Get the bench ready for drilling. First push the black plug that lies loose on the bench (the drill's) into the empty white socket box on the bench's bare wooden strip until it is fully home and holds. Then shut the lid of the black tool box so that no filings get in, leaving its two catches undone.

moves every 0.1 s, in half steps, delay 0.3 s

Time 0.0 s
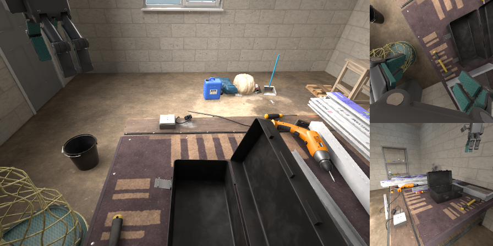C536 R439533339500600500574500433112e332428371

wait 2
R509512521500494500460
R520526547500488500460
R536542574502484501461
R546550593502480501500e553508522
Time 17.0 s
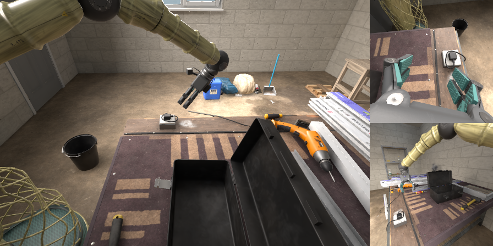C536 R503607437446584498531522593090e442503385

R578438419487526475500
R578438419488526474500
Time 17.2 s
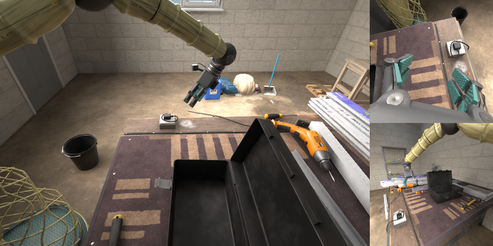C536 R512600428453588498541524588090e441498381

R576438418490526475500e494468473
R575438420491528477500
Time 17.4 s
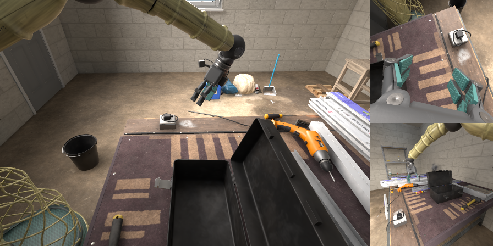C536 R518595421458591498549524584090e441496379

R577438421491528477500
R578438419493528475500
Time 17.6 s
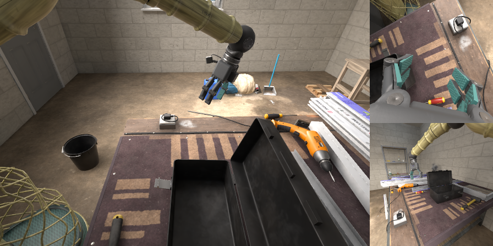C536 R526588412467594499559522577090e440492375

R576438418493528475500
R566444409495530475500e496478468
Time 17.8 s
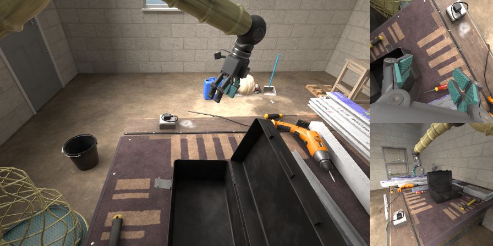C536 R535582403474597499569519570090e440489372

R554458398498532475500e490468462
R533474386498532475500
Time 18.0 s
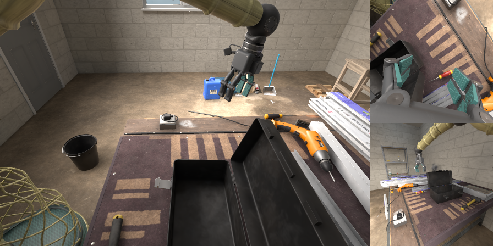C536 R543575394483599499578514561090e440487368

R514490377498530475500
R503500375501530474500
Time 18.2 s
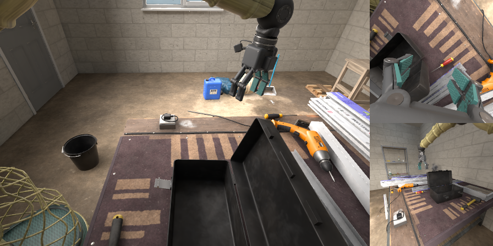C536 R552569381494600500587506549090e439483361

R498506374503530476500
R497510373504528477500e472456449
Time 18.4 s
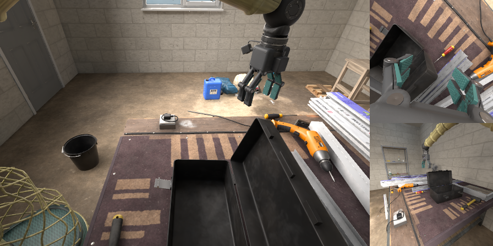C536 R553568371501600499591500541090e438480359

R498516374504528477500
R497528378505530476500
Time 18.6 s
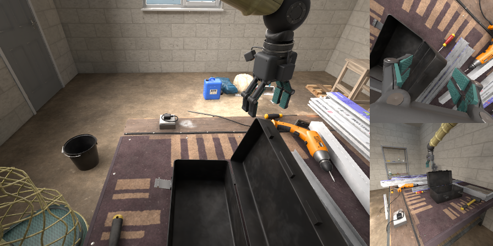C536 R554568357510600500595491530090e435474353

R496536385507528477500
R496536407506522481500
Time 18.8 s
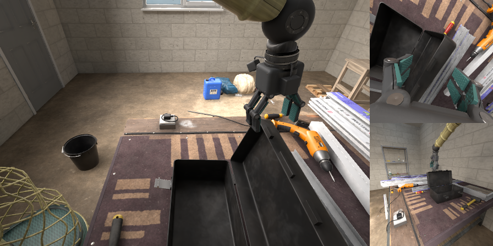C536 R554569343518598501596482520090e432469346

R498528435503516487500
R499516470501508493500
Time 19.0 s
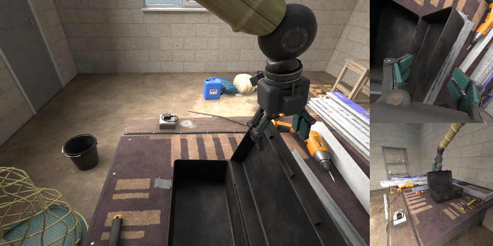C536 R554573330527596501596473508090e430466340

hold
hold
